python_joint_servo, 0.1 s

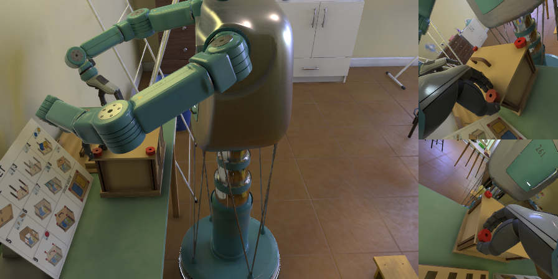R joints 80 20 -93 59 114 -95 -121, 452 -136 928, 0 1 -100, -94 35 1, 37, tips 15 21 124, 24 73 126, 6 73 126. L joints 74 35 -85 79 112 -72 -82, 451 132 928, 0 1 -100, 46 89 1, 37, tips 15 -21 124, 24 -73 125, 7 -73 125. Torso joints 368. Base. Camera 123 1048 1597, -3 -82 -57, -100 4 -1
right.servo_j([1.395, 0.343, -1.615, 1.032, 1.995, -1.665, -2.119])
right.gripper.move(0.037)
right.move_thumb(0.015, 0.021, 0.124)
right.move_index(0.024, 0.073, 0.126)
right.move_middle(0.006, 0.073, 0.126)
left.servo_j([1.300, 0.606, -1.485, 1.374, 1.950, -1.257, -1.425])
left.gripper.move(0.037)
left.move_thumb(0.015, -0.021, 0.124)
left.move_index(0.024, -0.073, 0.125)
left.move_middle(0.007, -0.073, 0.125)
torso.move(0.368)
base.move(0.000, 0.000, 0.000)

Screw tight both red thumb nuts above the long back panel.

right.servo_j([1.413, 0.266, -1.649, 0.970, 1.934, -1.770, -2.315])
right.gripper.move(0.036)
right.move_thumb(0.015, 0.022, 0.124)
right.move_middle(0.006, 0.072, 0.125)
left.servo_j([1.303, 0.691, -1.515, 1.499, 1.919, -1.078, -1.194])
left.gripper.move(0.034)
left.move_thumb(0.015, -0.024, 0.124)
left.move_index(0.024, -0.071, 0.125)
left.move_middle(0.007, -0.072, 0.125)
